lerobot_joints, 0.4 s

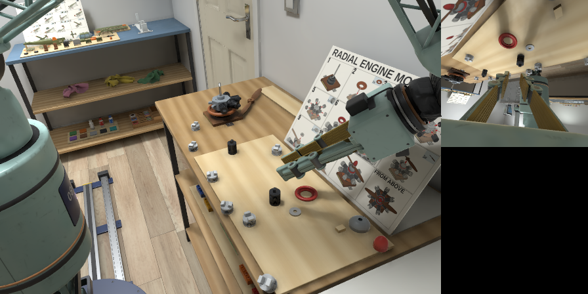R joints 28 60 86 12 85 9, 621 -234 913, -57 54 -62, -68 -73 0, 33. Torso joints 165. Camera 293 -753 1353, 26 80 -53, 93 -36 -9
{"j1.pos": 27.9, "j2.pos": 59.5, "j3.pos": 85.8, "j4.pos": 12.0, "j5.pos": 85.4, "j6.pos": 8.6, "grip.pos": 19, "t1.pos": 165.5}

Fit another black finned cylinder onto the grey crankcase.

{"j1.pos": 28.3, "j2.pos": 61.5, "j3.pos": 86.1, "j4.pos": 10.6, "j5.pos": 83.7, "j6.pos": 7.1, "grip.pos": 19, "t1.pos": 165.6}
